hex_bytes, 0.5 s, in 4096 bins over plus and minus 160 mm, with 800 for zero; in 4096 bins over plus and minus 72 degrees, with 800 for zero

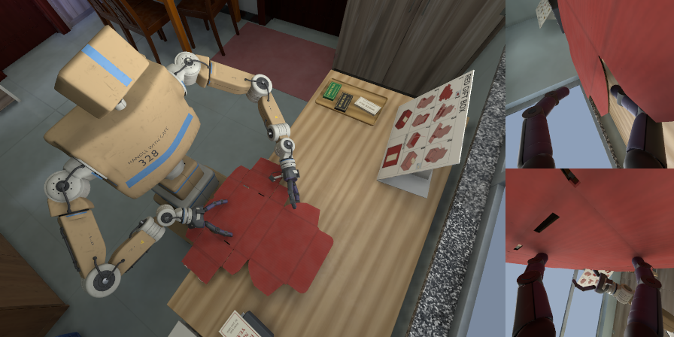R -198 946 268, 85 53 9, -20 17 96, 126, tips 0 -74 146, 0 76 146. L 78 892 292, 14 21 -97, 27 93 24, 65, tips 0 41 146, 0 -40 147. Base. Camera 962, -9 89 45, 100 10 0

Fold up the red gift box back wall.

7F97FC81976C8BE8A21038008008008007E58047FE6D18A58708A68857C8800800800800800800800800800
